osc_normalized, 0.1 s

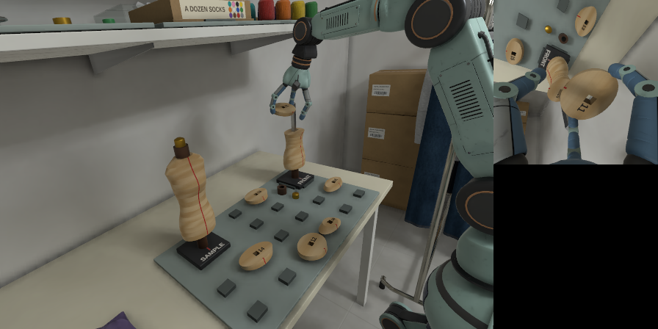R 549 -35 352, 31 6 -95, 94 14 32, 102, tips 0 -56 148, 55 27 147, -54 26 147. Base. Camera -63 650 569, 72 -55 -41, -64 -76 -10

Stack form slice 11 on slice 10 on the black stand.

[0.059, -0.095, 0.069, 0.001, -0.033, 0.000, -0.23, 0.000, 0.000, 0.000, 0.000, 0.000, 0.000, 0.000, 0.000, 0.000, 0.000, 0.000, 0.000]
